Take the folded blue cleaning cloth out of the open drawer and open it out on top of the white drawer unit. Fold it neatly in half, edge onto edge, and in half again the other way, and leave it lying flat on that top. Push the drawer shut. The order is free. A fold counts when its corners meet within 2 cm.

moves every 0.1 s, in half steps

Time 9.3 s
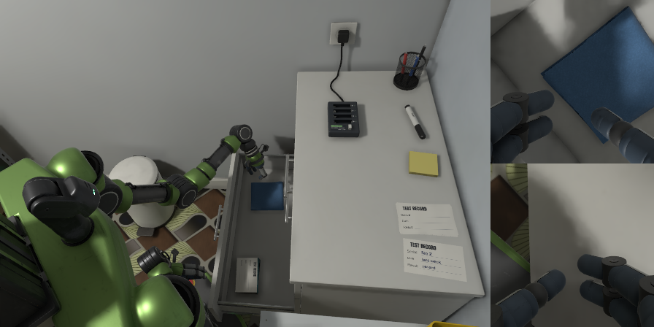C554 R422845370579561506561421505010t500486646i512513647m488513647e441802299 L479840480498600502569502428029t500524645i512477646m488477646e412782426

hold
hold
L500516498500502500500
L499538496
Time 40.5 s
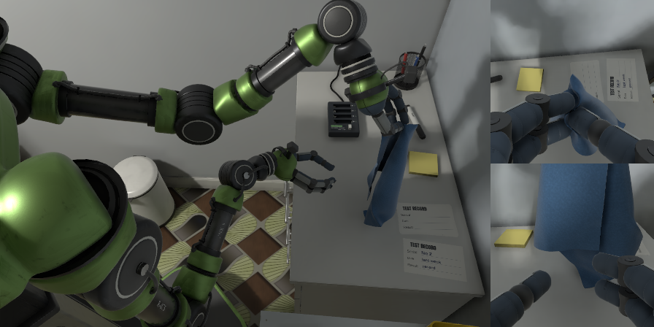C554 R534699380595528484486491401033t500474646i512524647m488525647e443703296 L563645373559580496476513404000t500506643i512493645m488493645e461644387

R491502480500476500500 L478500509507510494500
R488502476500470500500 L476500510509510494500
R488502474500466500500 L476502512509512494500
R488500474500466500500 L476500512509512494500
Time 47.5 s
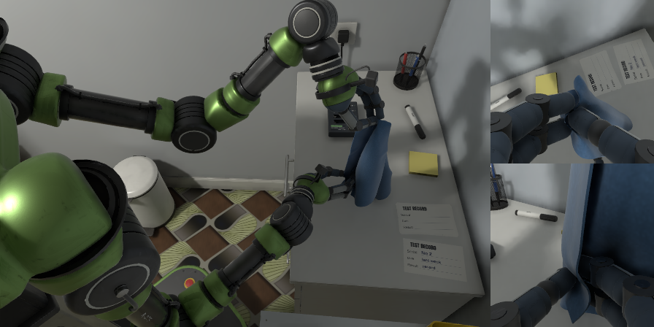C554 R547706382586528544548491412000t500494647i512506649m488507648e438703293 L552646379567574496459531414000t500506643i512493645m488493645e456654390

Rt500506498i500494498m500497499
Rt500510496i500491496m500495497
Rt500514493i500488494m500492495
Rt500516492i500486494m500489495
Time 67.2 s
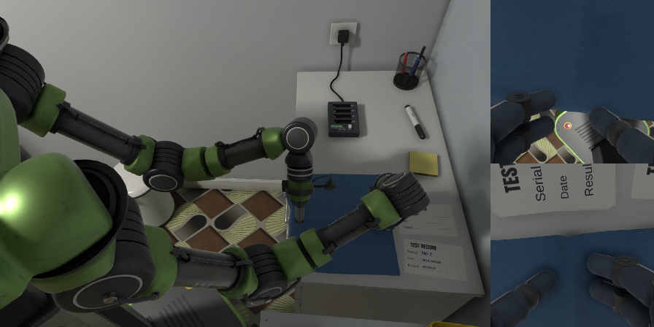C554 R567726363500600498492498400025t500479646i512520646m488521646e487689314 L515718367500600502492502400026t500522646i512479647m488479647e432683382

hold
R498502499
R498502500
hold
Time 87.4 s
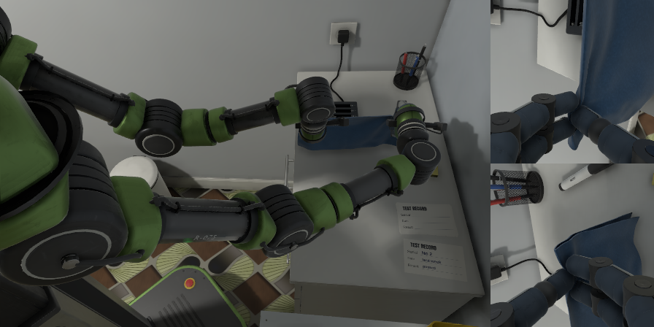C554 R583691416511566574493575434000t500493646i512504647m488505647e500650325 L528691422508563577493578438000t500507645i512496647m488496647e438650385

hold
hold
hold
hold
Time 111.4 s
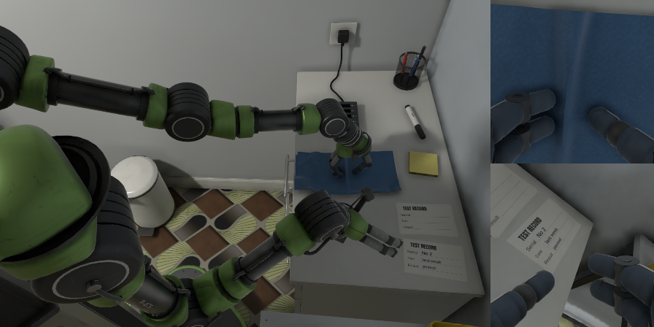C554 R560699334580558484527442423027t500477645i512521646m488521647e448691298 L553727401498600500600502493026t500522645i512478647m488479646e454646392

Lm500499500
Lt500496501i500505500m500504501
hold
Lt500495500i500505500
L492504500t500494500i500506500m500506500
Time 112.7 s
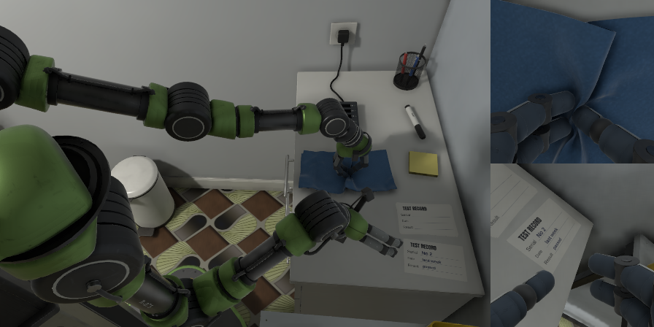C554 R560699334580558484527442423027t500477645i512521646m488521647e448691298 L553727402498600500600502493000t500510646i512494647m488494647e454646392

Li500506499m500507499
L494502499t500496499i500503499m500503499
Lt500491497i500505497m500505497
Lt500487495i500508496m500507496
Lm500508496
Lt500488495i500509496
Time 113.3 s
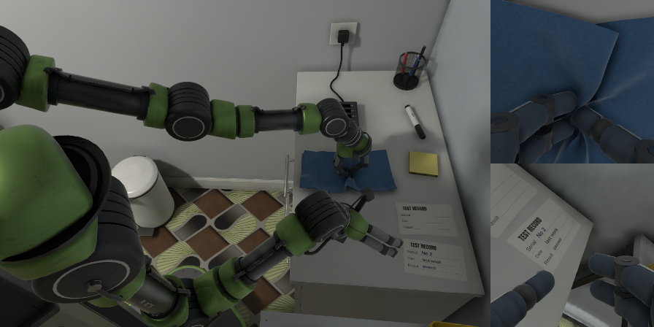C554 R561699334580558484527442423027t500477645i512521646m488521647e448691298 L553727401498600500600502493000t500509645i512495647m488495647e454646392

L492502500
hold
hold
hold
L494488501
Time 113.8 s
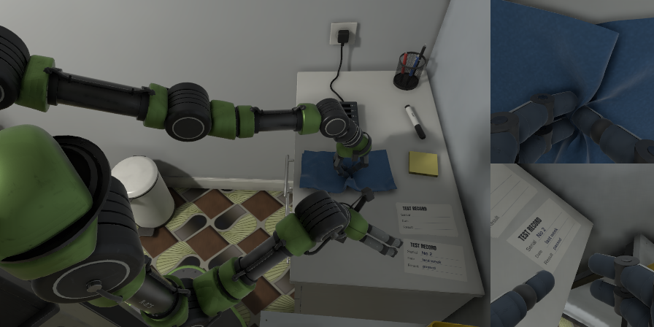C554 R561699334580558484527442423027t500477645i512521646m488521647e448691298 L553727401498600500600502493000t500509645i512495647m488495647e454646392

L494480499
L494468501
L494462499
L494460499
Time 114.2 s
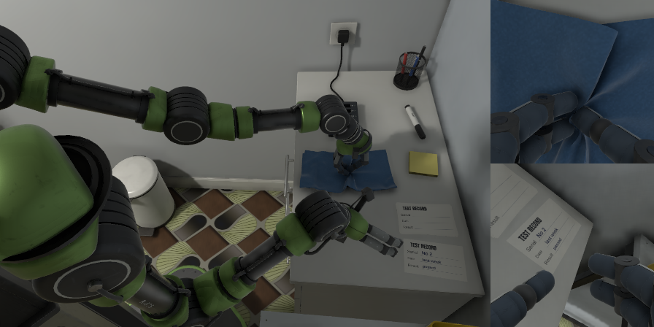C554 R561699334580558484527442423027t500477645i512521646m488521647e448691298 L552723402497600500600503493000t500508645i512495647m488495647e452649392

L496464499
hold
L496486501
hold
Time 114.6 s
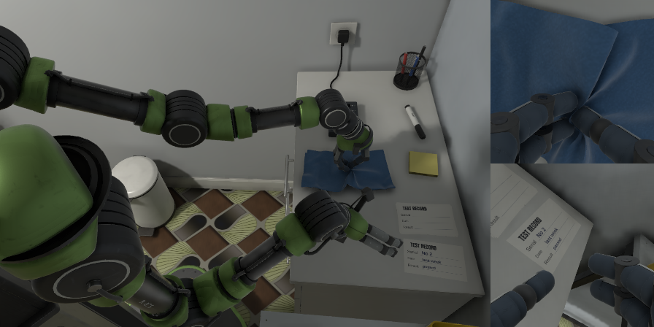C554 R560699334580558484527442423027t500477645i512521646m488521647e448691298 L552719401497600500600503493000t500508645i512495647m488495647e451651392

L496496501
hold
hold
L496480499500500498500
L498460500499500494500
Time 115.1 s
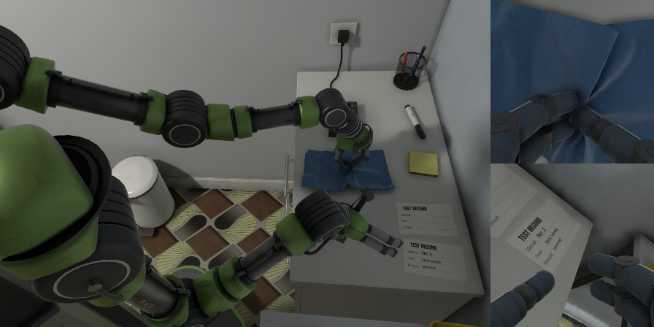C554 R561699334580558484527442423027t500477645i512521646m488521647e448691298 L552718402498600500600502493000t500508645i512495647m488495647e450651392

L498440500498500492500
L500430500498500490500
L504426499500500490500
L512426499500500490500
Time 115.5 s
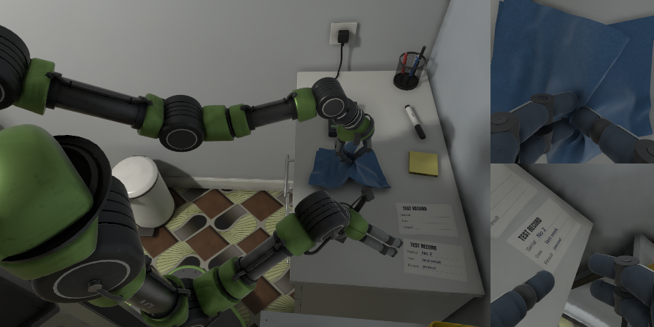C554 R560699334580558484527442423027t500477645i512521646m488521647e448691298 L553708401503600499600497493000t500508645i512495647m488495647e448655392

L518428500500502490500
L526430498500502490500
L530436497498500492500
L534440498498500492500
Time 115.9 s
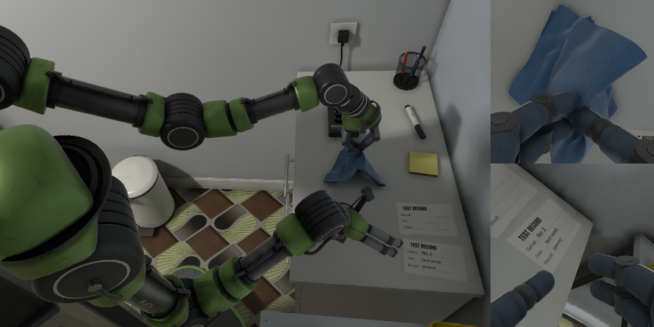C554 R561699334580558484527442423027t500477645i512521646m488521647e448691298 L557698401508600499599492492000t500508645i512495647m488495647e449652392

L533448498498500492500
L526458498501500494500
L516472498
hold
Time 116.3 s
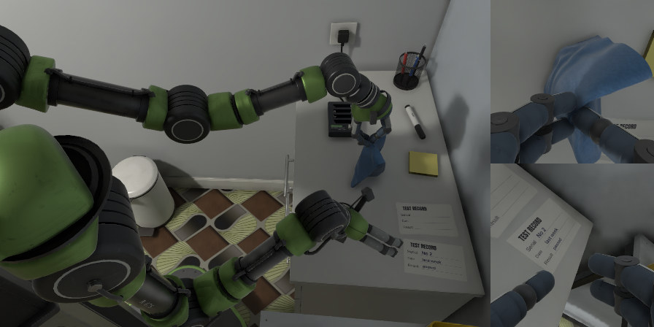C554 R561699334580558484527442423027t500477645i512521646m488521647e448691298 L562691401511599499599489492000t500508645i512495647m488495647e453647392

L500494500500500498500
hold
hold
hold
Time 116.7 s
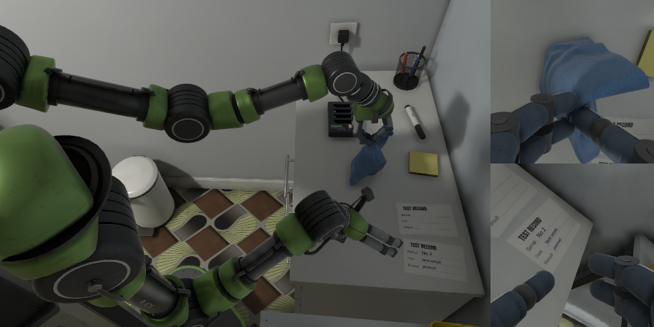C554 R561699334580558484527442423027t500477645i512521646m488521647e448691298 L563690401512599499599488492000t500508645i512495647m488495647e453647392

hold
hold
hold
hold
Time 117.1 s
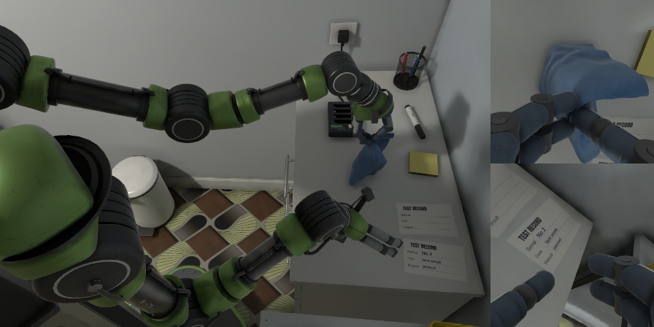C554 R561699334580558484527442423027t500477645i512521646m488521647e448691298 L563690401512599499599488492000t500508645i512495647m488495647e453647392

hold
hold
hold
hold
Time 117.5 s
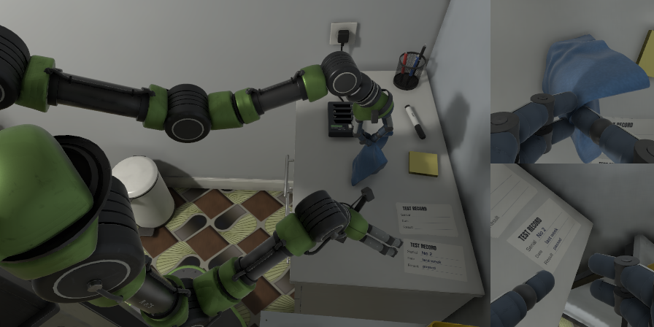C554 R561699334580558484527442423027t500477645i512521646m488521647e448691298 L563690401512599499599488492000t500508645i512495647m488495647e453647392

hold
hold
hold
hold
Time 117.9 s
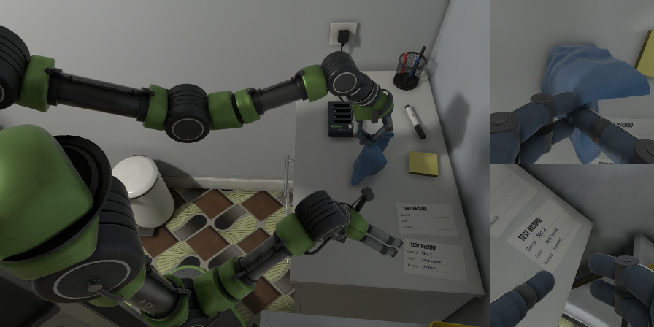C554 R561699334580558484527442423027t500477645i512521646m488521647e448691298 L563690401512599499599488492000t500508645i512495647m488495647e453647392

hold
hold
hold
hold
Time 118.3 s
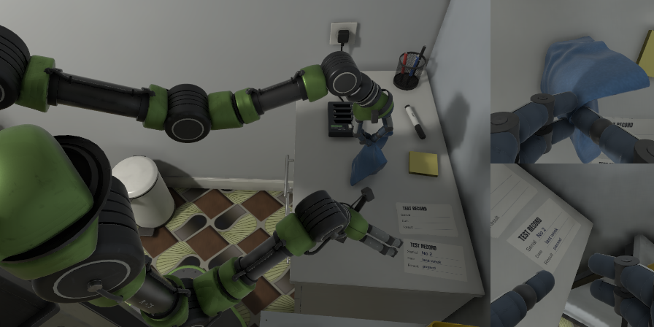C554 R561699334580558484527442423027t500477645i512521646m488521647e448691298 L563690401512599499599488492000t500508645i512495647m488495647e453647392

hold
hold
hold
hold
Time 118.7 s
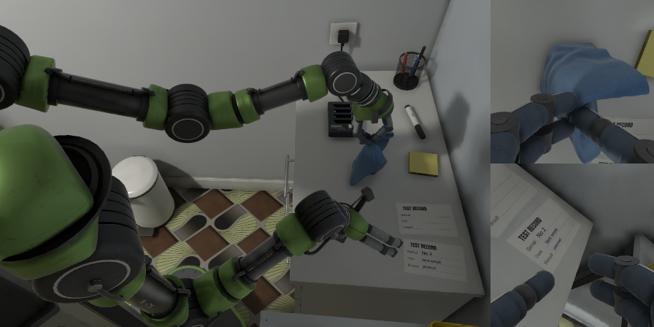C554 R561699334580558484527442423027t500477645i512521646m488521647e448691298 L563690401512599499599488492000t500508645i512495647m488495647e453647392

hold
hold
hold
hold
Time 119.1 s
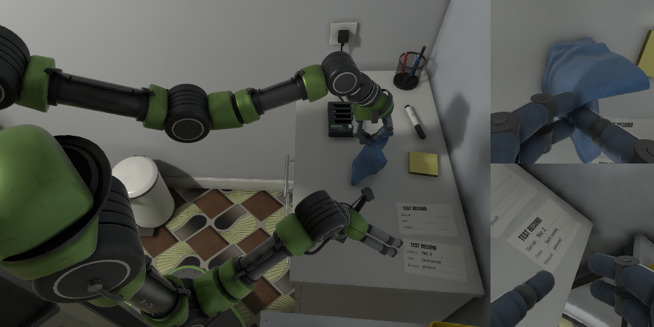C554 R561699334580558484527442423027t500477645i512521646m488521647e448691298 L563690401512599499599488492000t500508645i512495647m488495647e453647392

hold
hold
hold
hold
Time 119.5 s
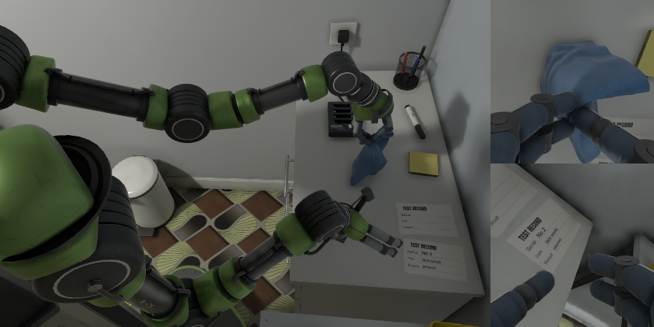C554 R561699334580558484527442423027t500477645i512521646m488521647e448691298 L563690401512599499599488492000t500508645i512495647m488495647e453647392

hold
hold
hold
hold
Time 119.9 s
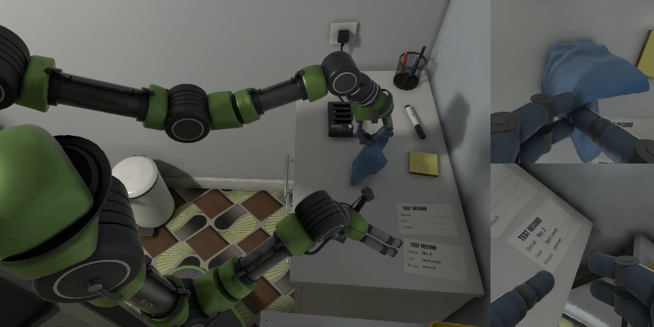C554 R561699334580558484527442423027t500477645i512521646m488521647e448691298 L563690401512599499599488492000t500508645i512495647m488495647e453647392

hold
hold
hold
hold
hold
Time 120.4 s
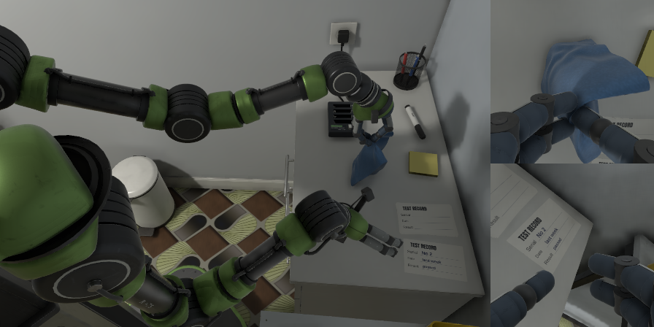C554 R561699334580558484527442423027t500477645i512521646m488521647e448691298 L563690401512599499599488492000t500508645i512495647m488495647e453647392

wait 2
L492498500500500492500
L488498501498500484500
L484500502498500476500
L482498502497500472500
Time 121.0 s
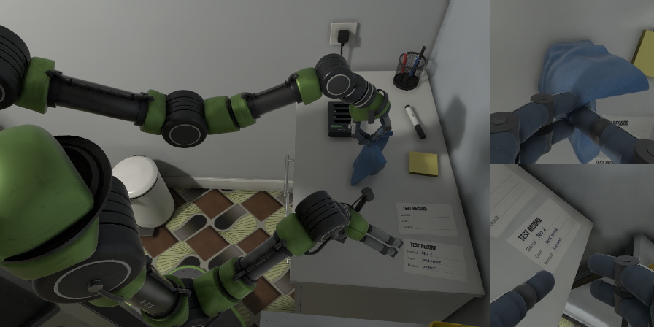C554 R561699334580558484527442423027t500477645i512521646m488521647e448691298 L562690401518598498598482492000t500508645i512495647m488495647e449652392

L482500502497500470500
L482500502497500470500
L482500502497500470500
L482500502497500470500
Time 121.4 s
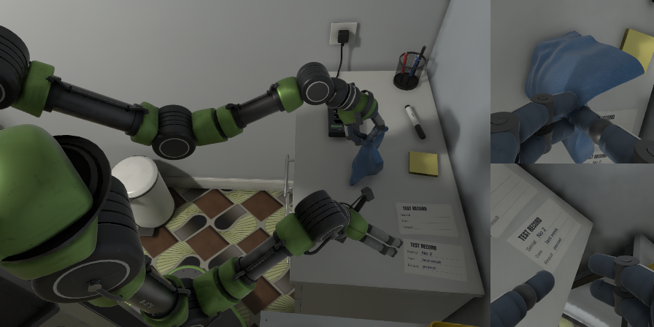C554 R560699334580558484527442423027t500477645i512521646m488521647e448691298 L560690401534594497594466493000t500508645i512495647m488495647e441663392

L482500502497500470500
L482502500497500470500
L482502500499500469500
L482502502499500469500
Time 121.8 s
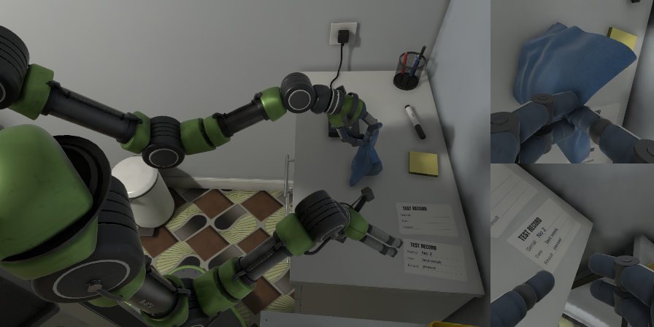C554 R561699334580558484527442423027t500477645i512521646m488521647e448691298 L558691401549587496587450493000t500508645i512495647m488495647e432671391

L484502502497500472500
L486500501496500476500
L490500500498500484500
hold
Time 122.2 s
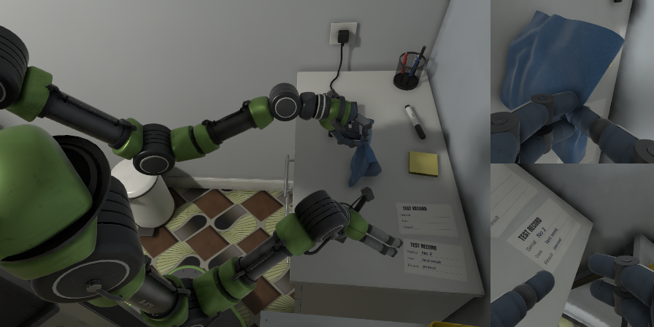C554 R560699334580558484527442423027t500477645i512521646m488521647e448691298 L556691401561579495579439494000t500508645i512495647m488495647e425676391

L496498501
hold
hold
hold
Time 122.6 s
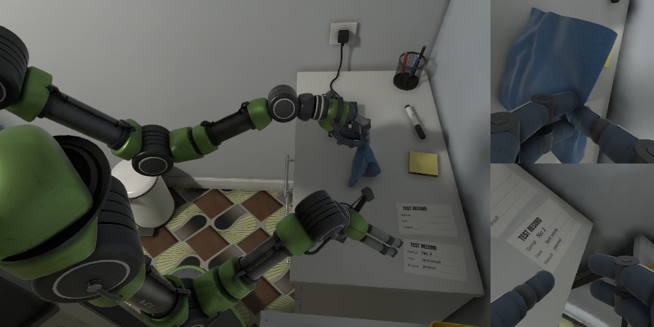C554 R561699334580558484527442423027t500477645i512521646m488521647e448691298 L556691401562578495578438494000t500508645i512495647m488495647e424676391

hold
hold
hold
hold
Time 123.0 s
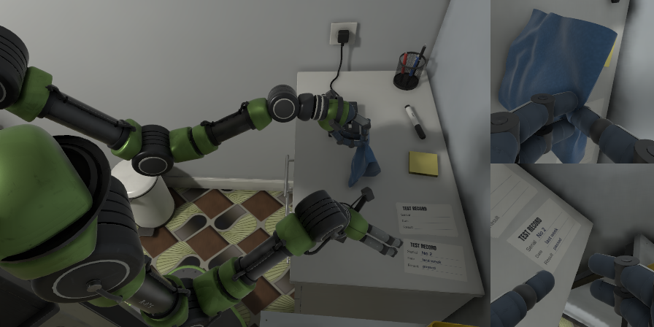C554 R561699334580558484527442423027t500477645i512521646m488521647e448691298 L556691401562578495578438494000t500508645i512495647m488495647e424676391

hold
hold
hold
hold
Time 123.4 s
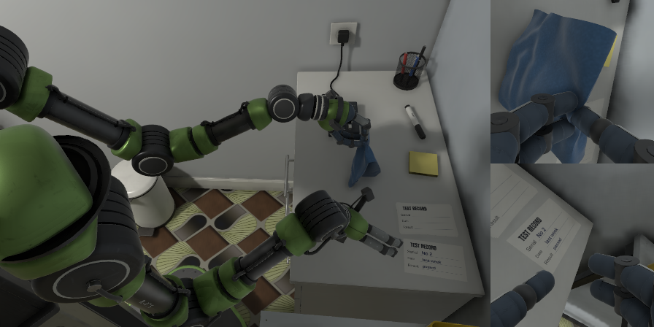C554 R561699334580558484527442423027t500477645i512521646m488521647e448691298 L556691401562578495578438494000t500508645i512495647m488495647e424676391

hold
L510498498
L524496496
L536496496
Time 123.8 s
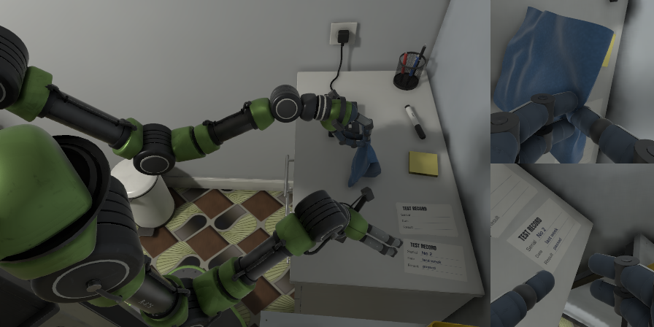C554 R560699334580558484527442423027t500477645i512521646m488521647e448691298 L558691401562579495578438494000t500508645i512495647m488495647e426675391

L538498497
L526506498
L510514498
L488520501
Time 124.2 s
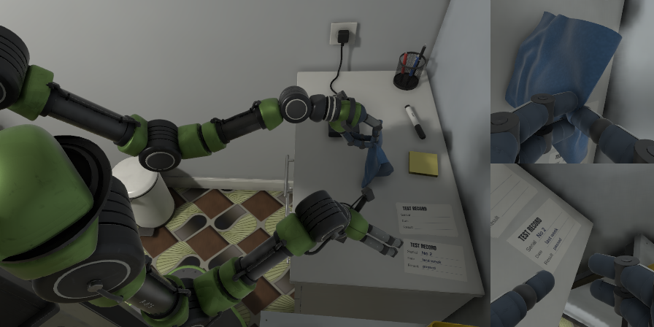C554 R561699334580558484527442423027t500477645i512521646m488521647e448691298 L563692401562579495578438494000t500508645i512495647m488495647e430672391

L472520503
L460518503
L454514505
L450512506
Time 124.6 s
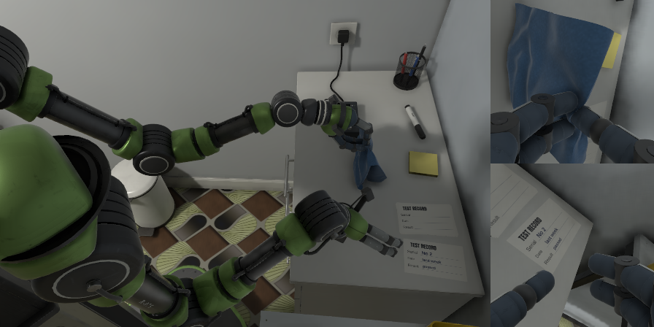C554 R560699334580558484527442423027t500477645i512521646m488521647e448691298 L557695401562578495578438494000t500508645i512495647m488495647e425676391

L448510506
L448512506
L448512504
L448514504
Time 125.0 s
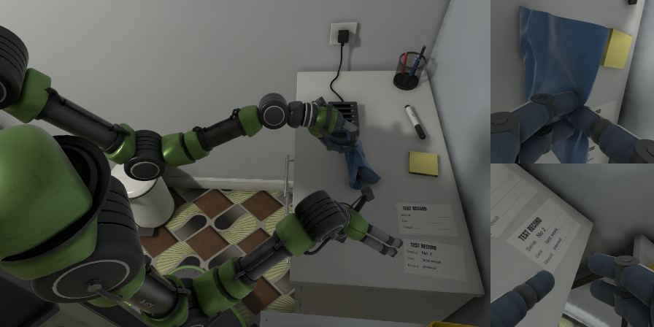C554 R561699334580558484527442423027t500477645i512521646m488521647e448691298 L549698402562578495578438494000t500508645i512495647m488495647e418680390

L450516504
L454516505
L460514505
L470510503
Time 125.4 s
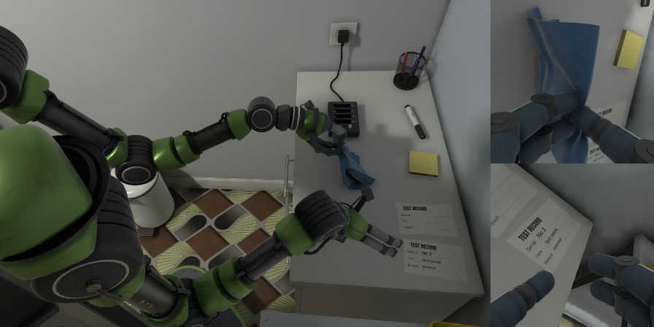C554 R560699334580558484527442423027t500477645i512521646m488521647e448691298 L542700403562578495578438494000t500508645i512495647m488495647e411683390

L484504502
L492502500
hold
hold
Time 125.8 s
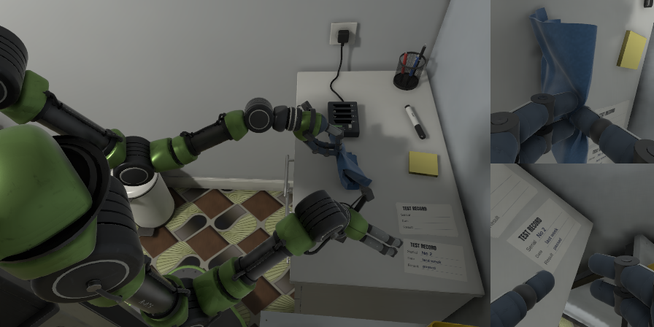C554 R561699334580558484527442423027t500477645i512521646m488521647e448691298 L541701403562578495578438494000t500508645i512495647m488495647e410684389

hold
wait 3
L486498501
L474500502
L462500503
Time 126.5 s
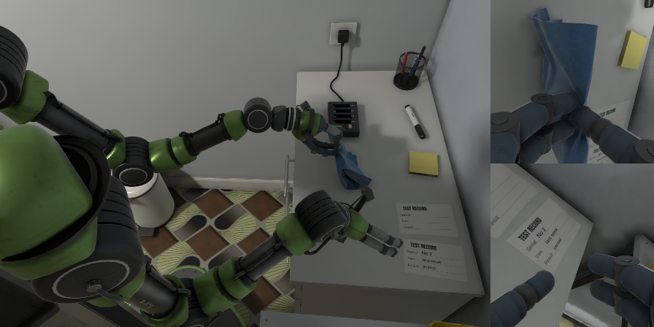C554 R561699334580558484527442423027t500477645i512521646m488521647e448691298 L540701403562578495578438494000t500508645i512495647m488495647e408685389

L458502504
L456500504
L456500504
L460500505
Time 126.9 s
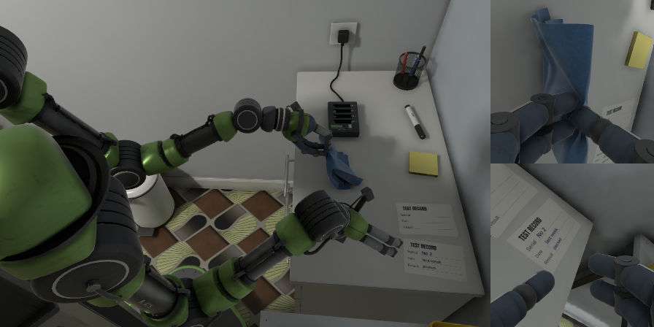C554 R560699334580558484527442423027t500477645i512521646m488521647e448691298 L533701404562578495578438494000t500508645i512495647m488495647e403687389

L464500504
L474500504
hold
hold
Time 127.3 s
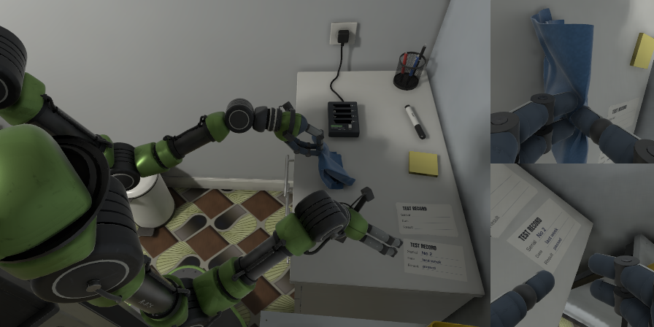C554 R560699334580558484527442423027t500477645i512521646m488521647e448691298 L529701404562578495578438494000t500508645i512495647m488495647e399688388

hold
L498498499
hold
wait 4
L490482500
